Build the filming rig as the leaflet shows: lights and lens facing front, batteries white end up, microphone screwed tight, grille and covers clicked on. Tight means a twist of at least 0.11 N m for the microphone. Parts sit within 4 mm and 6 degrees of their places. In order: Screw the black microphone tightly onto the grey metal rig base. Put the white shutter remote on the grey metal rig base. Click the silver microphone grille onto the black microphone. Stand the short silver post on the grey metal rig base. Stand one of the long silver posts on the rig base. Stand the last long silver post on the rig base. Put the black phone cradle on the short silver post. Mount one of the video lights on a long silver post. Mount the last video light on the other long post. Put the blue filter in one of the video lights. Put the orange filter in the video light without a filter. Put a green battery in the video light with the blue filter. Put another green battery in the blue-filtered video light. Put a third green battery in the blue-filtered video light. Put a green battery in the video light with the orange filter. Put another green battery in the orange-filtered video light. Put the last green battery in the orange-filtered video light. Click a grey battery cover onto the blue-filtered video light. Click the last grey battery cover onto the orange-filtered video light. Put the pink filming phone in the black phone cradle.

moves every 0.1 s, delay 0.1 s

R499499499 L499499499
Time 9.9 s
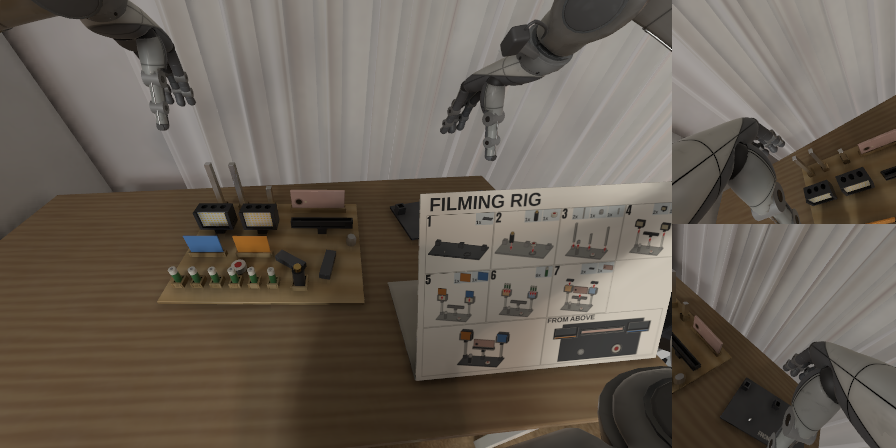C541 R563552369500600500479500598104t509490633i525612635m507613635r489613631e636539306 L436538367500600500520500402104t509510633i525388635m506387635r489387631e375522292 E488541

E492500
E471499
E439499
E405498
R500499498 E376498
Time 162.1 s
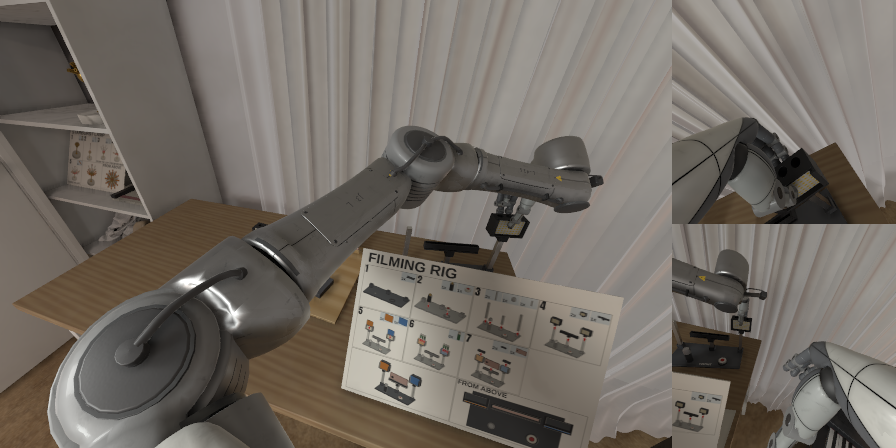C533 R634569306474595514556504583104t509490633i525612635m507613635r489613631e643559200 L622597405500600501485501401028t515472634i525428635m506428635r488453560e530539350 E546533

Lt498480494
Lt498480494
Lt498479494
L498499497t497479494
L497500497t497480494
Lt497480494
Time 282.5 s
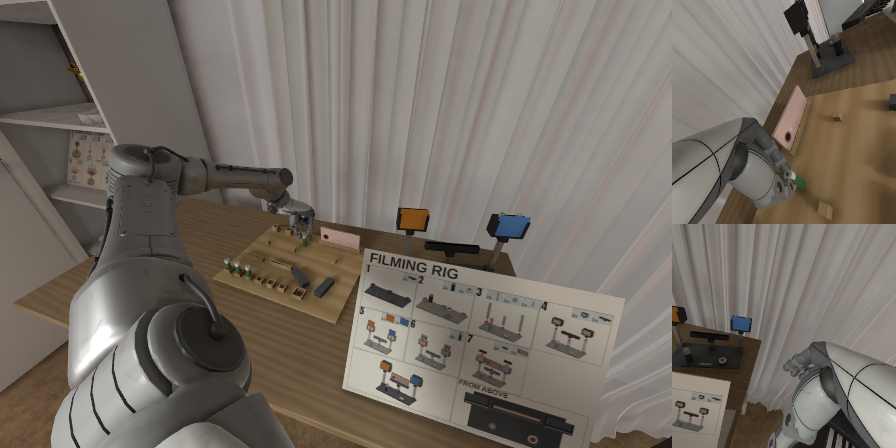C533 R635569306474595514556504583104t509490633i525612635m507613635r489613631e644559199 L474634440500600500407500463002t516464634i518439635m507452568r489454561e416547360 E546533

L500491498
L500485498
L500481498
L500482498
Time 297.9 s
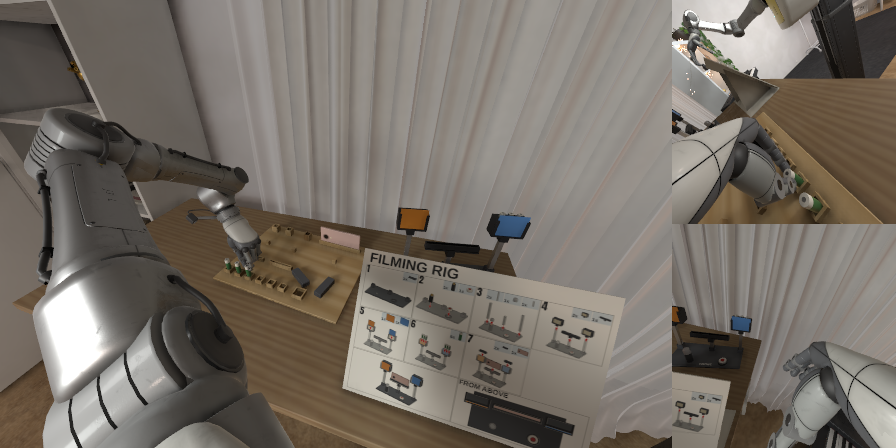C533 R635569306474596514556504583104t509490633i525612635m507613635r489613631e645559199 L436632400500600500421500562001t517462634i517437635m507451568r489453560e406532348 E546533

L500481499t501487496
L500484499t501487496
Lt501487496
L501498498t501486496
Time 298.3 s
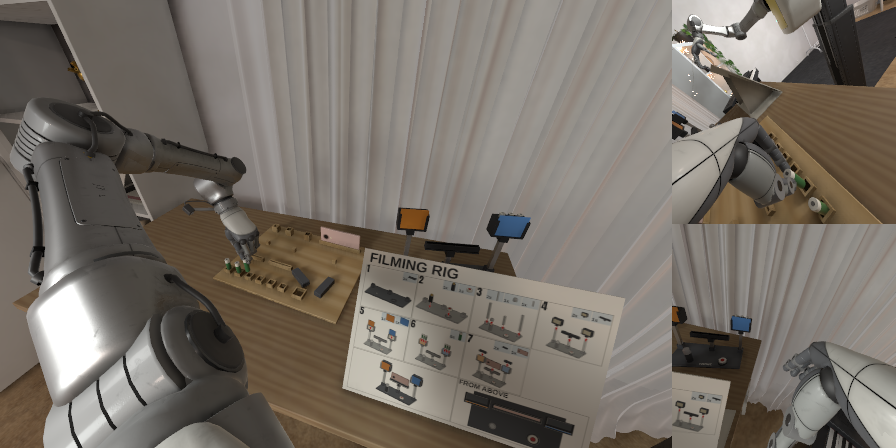C533 R635569306474595514556504583104t509490633i525612635m507613635r489613631e645559199 L436626400500600500421500562001t517462634i517437635m507451568r489453560e405529346 E546533

Lt501486496
Lt501486496
L504497499t501487496
L511494499500498500500t501487496
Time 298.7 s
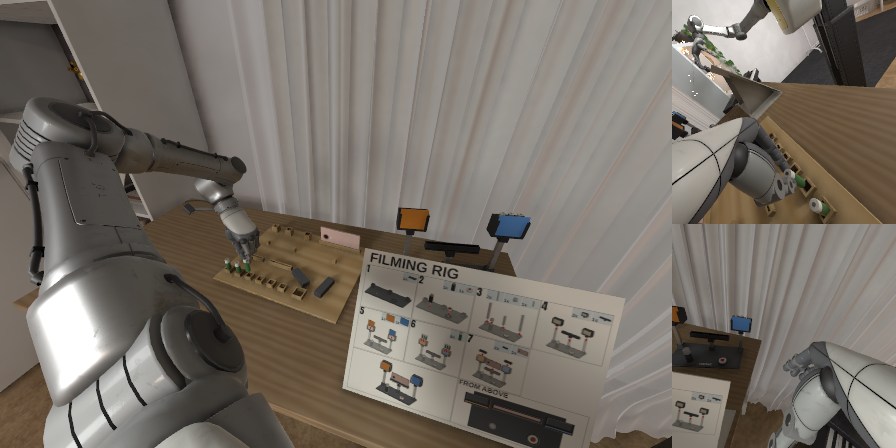C533 R635569306474595514556504583104t509490633i525612635m507613635r489613631e645559199 L436626400500600500421500562001t517462634i517437635m507451568r489453560e405529346 E546533

L521489500500496500500t501487496
L532484502500494500500t501487496
L541480503500492500500t501487496
L547477504500490500500t501486496
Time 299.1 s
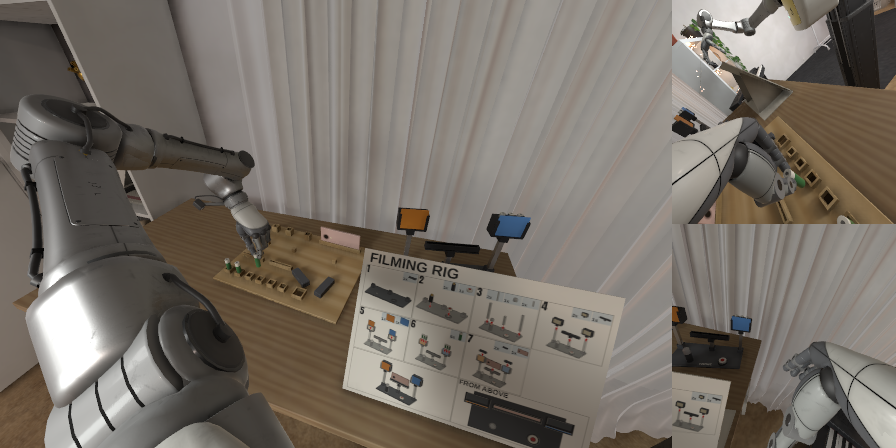C533 R635569306474596514556504583104t509490633i525612635m507613635r489613631e645559199 L449621401500600500417500555001t517462634i517437635m507451568r489453560e406527346 E546533

L550476504500489499500t501486496
L551475504501488499500t501486495
L551475504501487499500t501487495
L551475504500486499500t501487495
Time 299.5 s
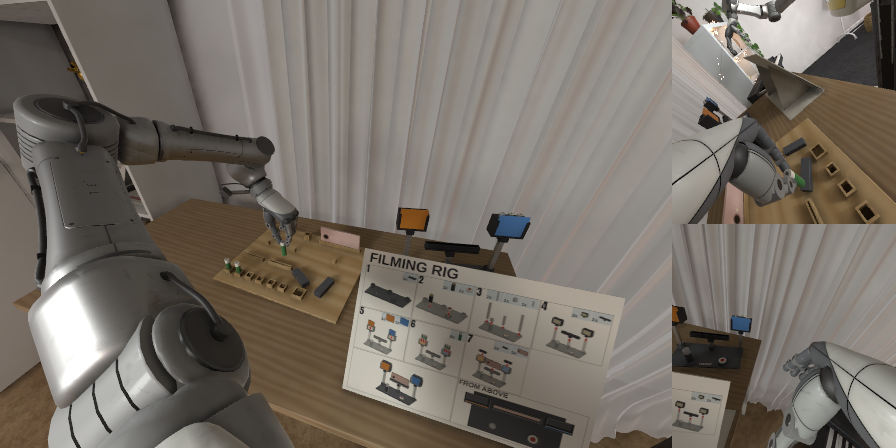C533 R635569306474596514556504583104t509490633i525612635m507613635r489613631e645559199 L469611404500600500408500540001t517462634i517437635m507451568r489453560e406527347 E546533

L551476504500486499500t501487496
L551476504500486499500t501487496
L551476503501485499500t501487496
L550475504501485499500t501487496e515511516
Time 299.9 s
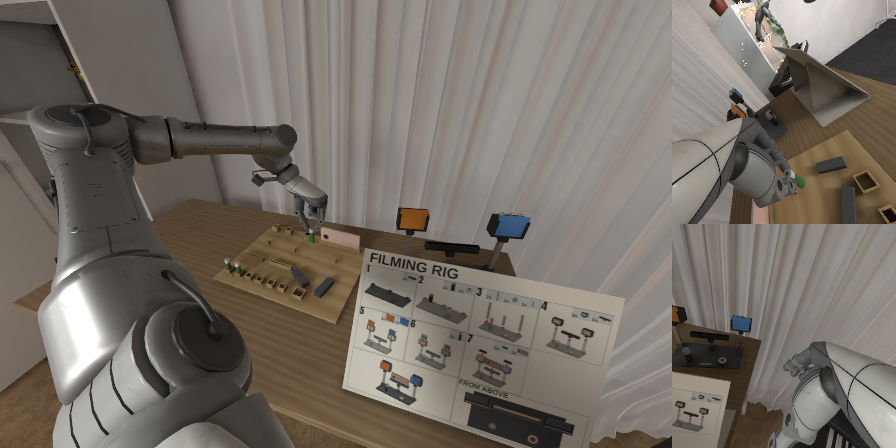C533 R635569306474596514556504583104t509490633i525612635m507613635r489613631e644559199 L490601406500600499402500521001t517462634i517437635m507451568r489453560e409530351 E546533

L551475504501485499500t501487496
L552475504501485499500t501487496
L551476504501485499500t501487496
L551476504501485499500t501487496
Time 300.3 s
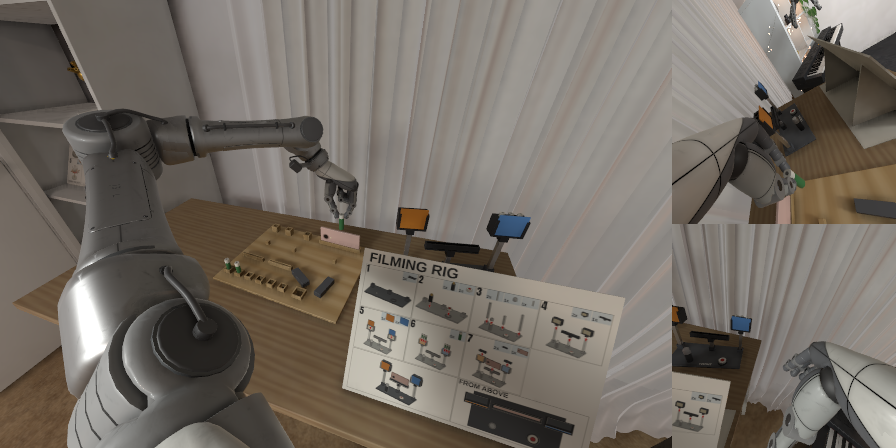C533 R635569306474596514556504583104t509490633i525612635m507613635r489613631e644559199 L512591408500600499400500499001t517462634i517437635m507451568r489453560e416534357 E546533

L551476504501485500500t501487496
L551476504501486500500t501487496
L551476504501487499500t501487496
L551476504501487499500t501486496
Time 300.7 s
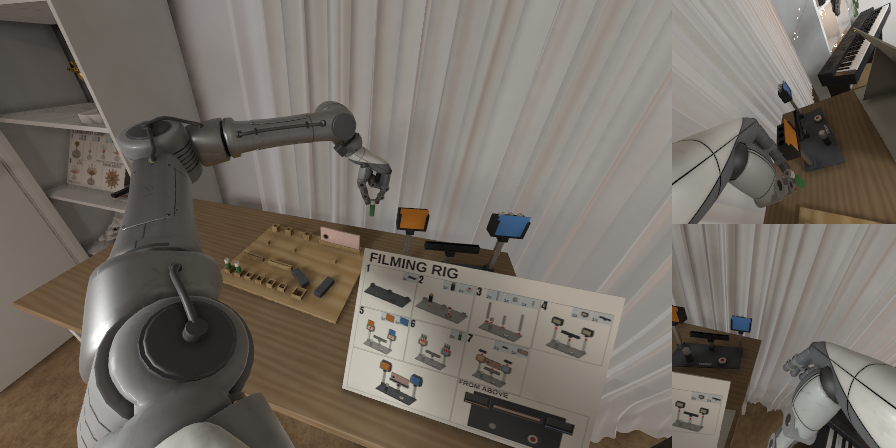C533 R635569306474596514556504583104t509490633i525612635m507613635r489613631e644559199 L533581410501600499402500479001t517462634i517437635m507451568r489453560e429538366 E546533

L551477503501488500500t501486496
L551477504501489500500t501487496
L550485504501490500500t501487495
L547498503501492500500t501487495e549507511
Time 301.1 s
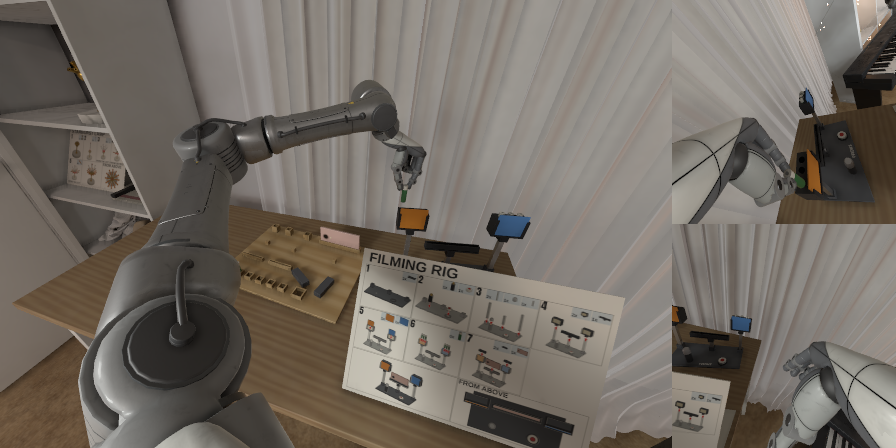C533 R635569306474596514556504583104t509490633i525612635m507613635r489613631e644559199 L554572412501600499407500464001t517462634i517437635m507451568r489453560e448541372 E546533

L536512502501495500500t501487496e539510508
L519521501t501487496e522513505
L506523499t501487496e510513503
L500516499t501486496
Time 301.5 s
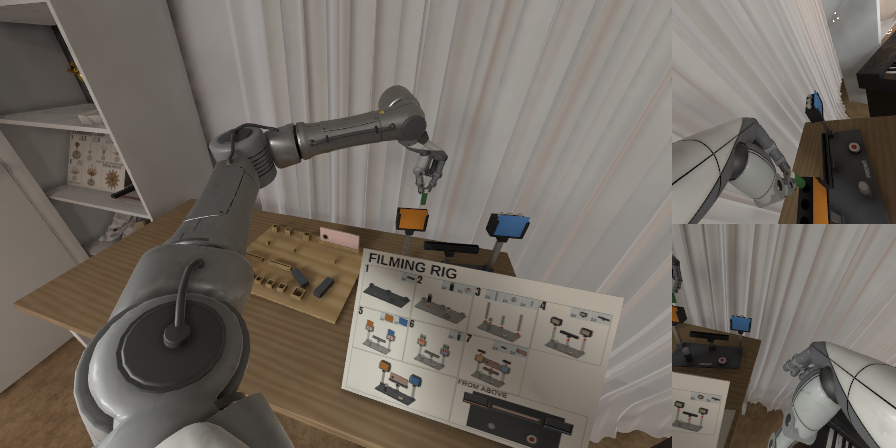C533 R634569306474595514556504583104t509490633i525612635m507613635r489613631e644559199 L563578413500600499408500460001t517462634i517437635m507451568r489453560e457543374 E546533

L499508498t501486496
L500503498t501487496
Lt501487495
Lt501487495
